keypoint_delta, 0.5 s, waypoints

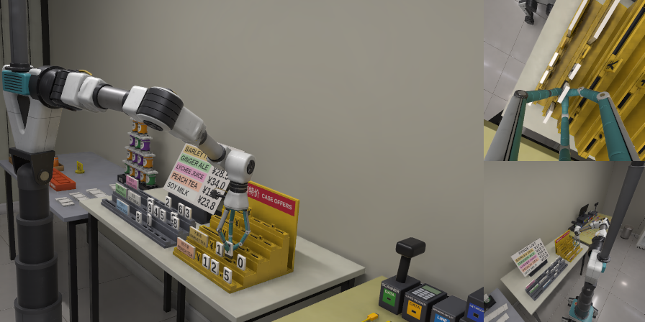R 1 671 1517, -7 100 3, 78 3 63, 4, tips 0 -12 199, 6 5 197, -4 4 198. Base. Camera 774, 1 24 97, 100 -6 0

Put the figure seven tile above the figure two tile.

R504515496496499508488499502t500510496i491494496m509491495 B500500500
